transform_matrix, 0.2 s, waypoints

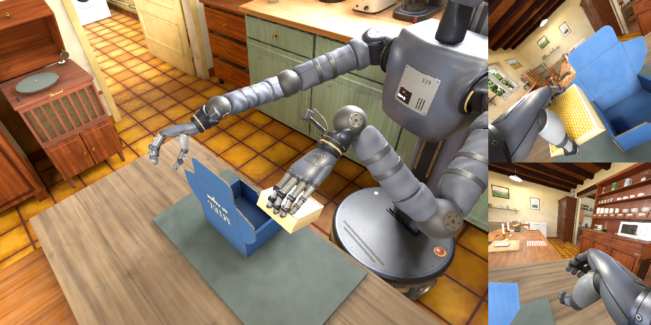R 867 -162 158, 57 40 -71, 81 -39 43, 42, tips 15 18 124, 21 75 125, 4 76 125, -12 76 122, -27 78 109. L 638 148 178, 37 8 -92, -88 -28 -38, 96, tips 2 3 123, 24 -117 118, 4 -115 119, -15 -114 116, -28 -103 103. Base. Camera 902 574 766, -26 -69 -68, -90 42 -9
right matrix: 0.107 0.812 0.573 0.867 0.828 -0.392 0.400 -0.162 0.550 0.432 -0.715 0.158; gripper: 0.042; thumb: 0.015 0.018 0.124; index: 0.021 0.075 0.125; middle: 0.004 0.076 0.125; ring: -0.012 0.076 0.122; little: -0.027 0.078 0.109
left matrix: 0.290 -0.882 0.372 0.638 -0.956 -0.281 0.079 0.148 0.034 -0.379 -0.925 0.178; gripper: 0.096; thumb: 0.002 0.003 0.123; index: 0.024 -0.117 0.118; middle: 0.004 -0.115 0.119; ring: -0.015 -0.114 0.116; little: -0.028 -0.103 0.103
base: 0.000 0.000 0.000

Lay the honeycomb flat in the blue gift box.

right matrix: 0.106 0.812 0.574 0.866 0.828 -0.392 0.401 -0.162 0.550 0.433 -0.714 0.158; thumb: 0.015 0.019 0.124; index: 0.021 0.074 0.126; little: -0.027 0.077 0.109
left matrix: 0.030 -0.960 0.279 0.645 -0.997 -0.010 0.072 0.125 -0.066 -0.280 -0.958 0.180; gripper: 0.088; thumb: 0.003 -0.030 0.124; index: 0.023 -0.108 0.121; middle: 0.005 -0.104 0.121; ring: -0.014 -0.103 0.120; little: -0.029 -0.106 0.101
